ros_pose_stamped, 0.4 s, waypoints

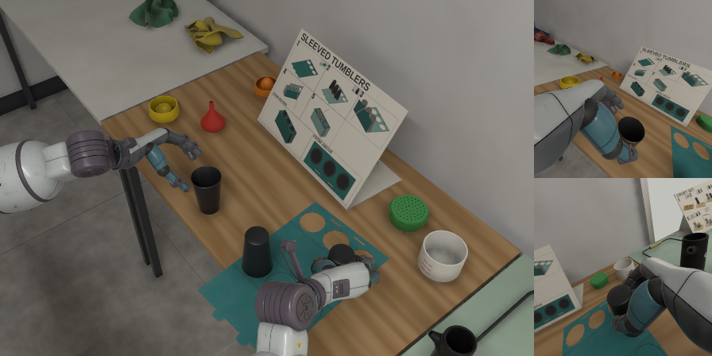R 868 -89 122, 54 53 -65, 70 -72 0, 53, tips 21 20 153, 30 92 154, 5 96 154. L 786 332 150, 46 -54 -70, -77 -64 0, 90, tips 22 -3 153, 30 -113 154, 6 -113 154. Base. Camera 287 -484 1125, 46 50 -73, 73 -68 0
right_pose: {position: {x: 0.8677, y: -0.0894, z: 0.1219}, orientation: {x: -0.842, y: -0.343, z: -0.386, w: 0.157}}
right_gripper: {position: 0.0531}
right_thumb: {thumb_x: 0.0215, thumb_y: 0.0204, thumb_z: 0.1530}
right_index: {index_x: 0.0300, index_y: 0.0923, index_z: 0.1542}
right_middle: {middle_x: 0.0054, middle_y: 0.0956, middle_z: 0.1543}
left_pose: {position: {x: 0.7863, y: 0.3316, z: 0.1495}, orientation: {x: 0.835, y: -0.390, z: 0.351, w: 0.162}}
left_gripper: {position: 0.0897}
left_thumb: {thumb_x: 0.0217, thumb_y: -0.0029, thumb_z: 0.1532}
left_index: {index_x: 0.0302, index_y: -0.1133, index_z: 0.1544}
left_middle: {middle_x: 0.0061, middle_y: -0.1128, middle_z: 0.1544}
base: {forward: 0.0000, left: 0.0000, turn_left: 0.000}

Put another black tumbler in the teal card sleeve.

right_pose: {position: {x: 0.8029, y: -0.0213, z: 0.1237}, orientation: {x: -0.832, y: -0.367, z: -0.382, w: 0.168}}
right_gripper: {position: 0.0387}
right_thumb: {thumb_x: 0.0224, thumb_y: 0.0374, thumb_z: 0.1501}
right_index: {index_x: 0.0298, index_y: 0.0810, index_z: 0.1523}
right_middle: {middle_x: 0.0057, middle_y: 0.0878, middle_z: 0.1526}
left_pose: {position: {x: 0.7898, y: 0.3419, z: 0.1329}, orientation: {x: 0.836, y: -0.389, z: 0.353, w: 0.160}}
left_gripper: {position: 0.0900}
left_thumb: {thumb_x: 0.0217, thumb_y: -0.0031, thumb_z: 0.1531}
left_index: {index_x: 0.0302, index_y: -0.1130, index_z: 0.1544}
left_middle: {middle_x: 0.0061, middle_y: -0.1130, middle_z: 0.1544}
